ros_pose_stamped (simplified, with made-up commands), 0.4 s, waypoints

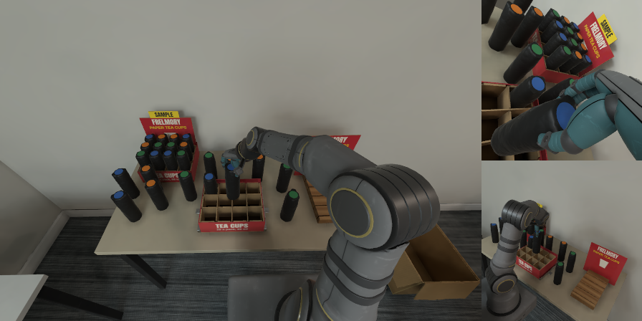R 477 180 1027, 0 0 -100, 71 71 0, 37, tips 13 14 104, 18 63 106, 4 64 105. Base. Camera 20 157 1541, 70 -2 -71, -2 -100 0
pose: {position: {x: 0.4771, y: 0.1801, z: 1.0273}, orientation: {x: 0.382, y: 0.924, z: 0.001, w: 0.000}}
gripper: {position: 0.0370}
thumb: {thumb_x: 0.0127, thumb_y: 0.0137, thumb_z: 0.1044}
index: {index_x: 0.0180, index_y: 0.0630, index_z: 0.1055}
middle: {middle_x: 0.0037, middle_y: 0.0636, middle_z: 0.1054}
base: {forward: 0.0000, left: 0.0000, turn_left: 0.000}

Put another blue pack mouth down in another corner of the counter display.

pose: {position: {x: 0.5286, y: 0.0968, z: 1.0175}, orientation: {x: 0.385, y: 0.923, z: 0.001, w: 0.002}}
gripper: {position: 0.0224}
thumb: {thumb_x: 0.0137, thumb_y: 0.0302, thumb_z: 0.1014}
index: {index_x: 0.0170, index_y: 0.0535, index_z: 0.1035}
middle: {middle_x: 0.0037, middle_y: 0.0571, middle_z: 0.1039}
base: {forward: 0.0001, left: -0.0001, turn_left: 0.000}
